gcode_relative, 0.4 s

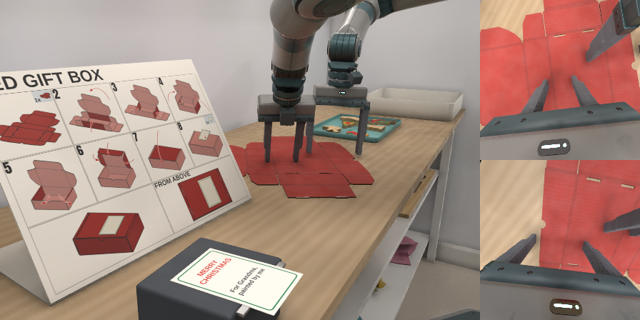R 513 -46 22, 3 1 -100, 90 43 4, 121. L 621 66 18, 16 -34 -93, -90 -43 0, 60. Base. Camera 299 1039 315, 39 -87 -29, -91 -41 0

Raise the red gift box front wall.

T1 G91 G1 X3.9 Y2.0 Z-6.9
T2 G91 G1 X0.0 Y0.1 Z1.3 A-0.3 B-0.1 C0.1 S60.1
